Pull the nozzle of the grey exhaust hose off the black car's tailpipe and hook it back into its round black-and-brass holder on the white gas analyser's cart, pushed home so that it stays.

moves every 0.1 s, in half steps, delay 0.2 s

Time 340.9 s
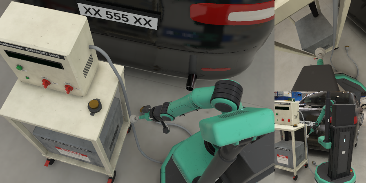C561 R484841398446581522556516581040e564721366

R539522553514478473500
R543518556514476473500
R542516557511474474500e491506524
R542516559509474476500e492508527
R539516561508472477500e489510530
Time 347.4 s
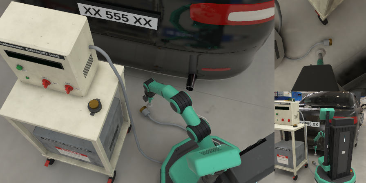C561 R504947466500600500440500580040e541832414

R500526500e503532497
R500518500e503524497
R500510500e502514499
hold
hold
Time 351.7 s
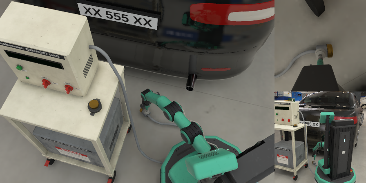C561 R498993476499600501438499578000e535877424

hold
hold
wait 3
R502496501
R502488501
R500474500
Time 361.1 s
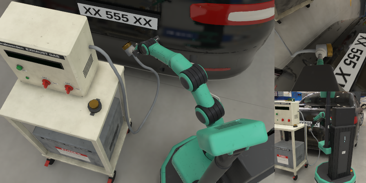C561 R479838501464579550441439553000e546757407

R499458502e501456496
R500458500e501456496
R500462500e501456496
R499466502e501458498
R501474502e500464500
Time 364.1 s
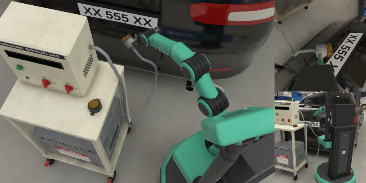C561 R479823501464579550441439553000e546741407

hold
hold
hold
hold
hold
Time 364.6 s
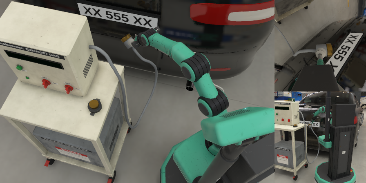C561 R479823501464579550441439553000e546741407

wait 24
R514496481494506500500
R528494460487514503500
R538494440482520503500
R543500427478524504500
R547506415474526503500
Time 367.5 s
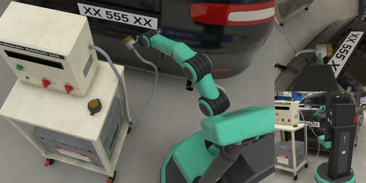C561 R482822496465580548446441560000e549736403

R546510409472528505500
R545512407472528503500
R543512406472528503500
R539512407472530503500
R535512406472530503500
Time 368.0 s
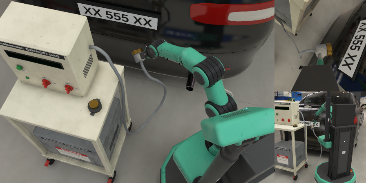C561 R494824472471587540467452582000e556725390

R530508407472530503500
R527502410474530503500
R520498412476530504500
R517494416477532502500
R510488420476532504500
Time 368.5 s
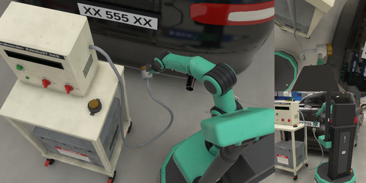C561 R503826447477593528495470595000e563719377

R505482424478534504500
R497474429480534505500
R492466431481534507500
R484458437481534509500
R474450443483534510500
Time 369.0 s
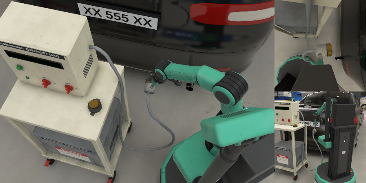C561 R504821426481596520526485595000e570716367

R465442447484534512500
R458436451486532515500
R451432453486532519500
R445430458486532519500
R439426460485530523500
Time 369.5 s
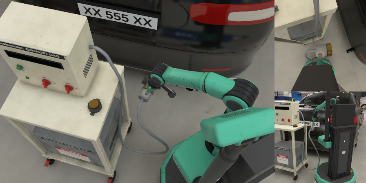C561 R495807411477596517555499583000e576715361

R434426461485528525500
R432426462486526527500
R429428465488526528500
R428430467488524530500
R430434468485520531500
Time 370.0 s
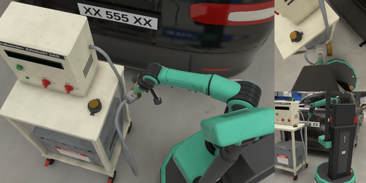C561 R478788400463591517574519564000e576715360

R431438470485518533500
R433444473484518535500
R435448473486518536500
R438456476486516536500
R443462482483514537500
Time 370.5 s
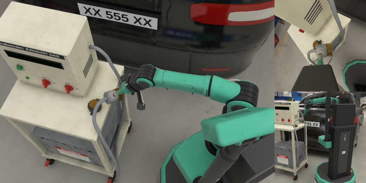C561 R460772392443581516577545545000e575715360

R448468485483514537500
R453474489485512537500
R458482493487510538500
R464488496487510538500
R471494500485510537500
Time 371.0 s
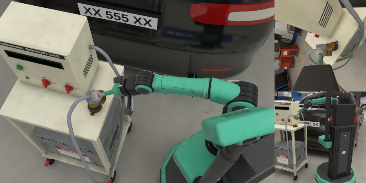C561 R446763387424562517564571528000e575715360

R476500504487510538500
R482506512487510538500
R490512512489510539500
R498516516489508540500
R505518518489508539500
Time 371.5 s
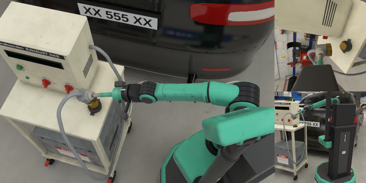C561 R440763388409538520541590514000e576715360

R511520520490508537500
R515518521490508535500
R516516517491506531500
R515514514493504525500
R512510510495504519500
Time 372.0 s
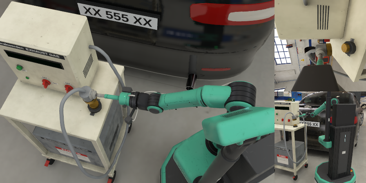C561 R443768393404511524512599503000e572716361

R507504506
R501502502500500508500
R498500501
hold
R496500501501500504500
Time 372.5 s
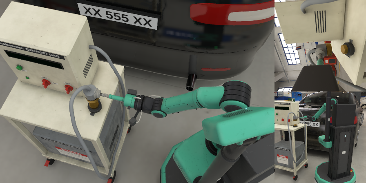C561 R446770394403501525501600500000e569717362

hold
hold
hold
R498498501499500504500
hold
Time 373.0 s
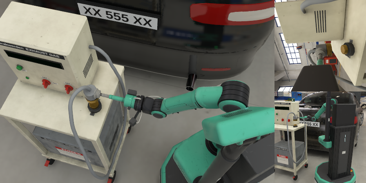C561 R446770394403500525501600501000e569717362

hold
hold
hold
hold
hold
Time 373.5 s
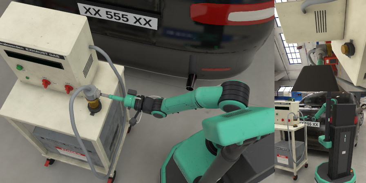C561 R446770394403500525500600500000e569717362

hold
R497518497
R497536495
R497546497
R496544499
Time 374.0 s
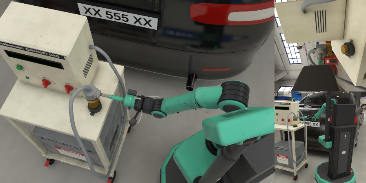C561 R446772394403500525500600500000e566718363

R498536501
R498526501
R498514501
hold
R498500499498500501500
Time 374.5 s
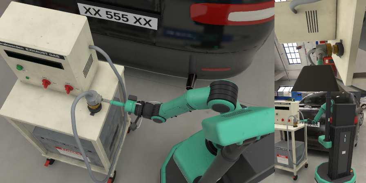C561 R446782394403500525500600500000e560720364

Re502494499
hold
R496502501
R493506502
R493508502499500504500
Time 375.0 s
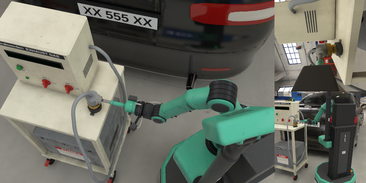C561 R446782393403501525501600499000e560720364

R496512501
R496514501
R496514501
R498514501499500502500
hold
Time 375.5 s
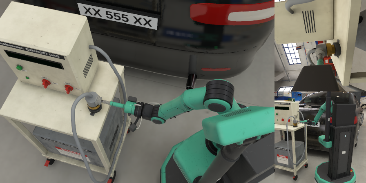C561 R445784393403500525500600499000e557721365

hold
hold
R498522501499500498500
R498534501497500495500
R498538501498500493500
R498540499
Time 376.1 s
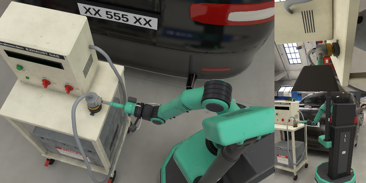C561 R445786393403500525500600499000e555721366

R500540500
R499534502
R499518502497502495500
R499506502500502500500
R500494500499500502500
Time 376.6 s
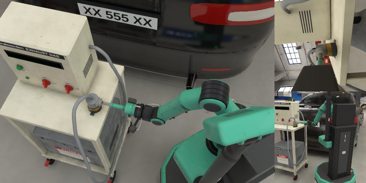C561 R445788393403501525500600499000e554722366

R500486500501500504500
R500484500
hold
hold
R499492502
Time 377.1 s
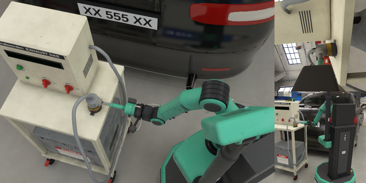C561 R445788393403501525501600499000e555722365

R499498502500500500530
R499500502
hold
hold
R504502499
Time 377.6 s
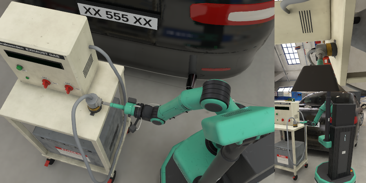C561 R445787393403502525501600499040e556721365

R516502496
R526500495
R541496495
R554488499499502502500
R567480513500506500500
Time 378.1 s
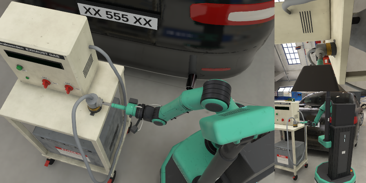C561 R448788393403502525501600499040e559720364

R573474527500512500500
R570468538500514500500
R562468544500514500500
R549470541500512500500
R533478530500510500500
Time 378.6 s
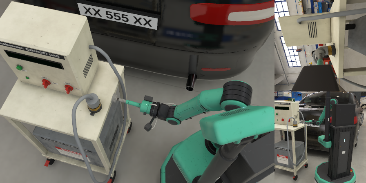C561 R466782398405501532501600499040e578717360

R516488517500506500500
hold
hold
hold
hold
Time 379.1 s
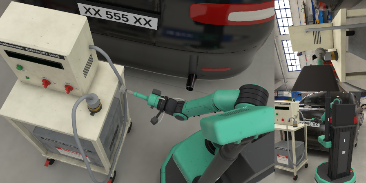C561 R472778403407501538501600499040e583717357

hold
R501498502
hold
hold
hold
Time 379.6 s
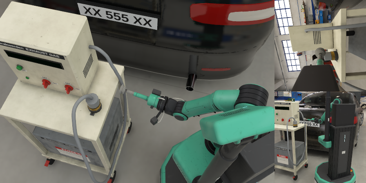C561 R472778403407501538501600499040e583717357

hold
hold
hold
hold
hold
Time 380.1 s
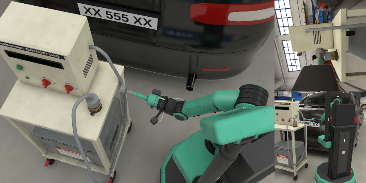C561 R472778403407501538501600499040e583717357

done
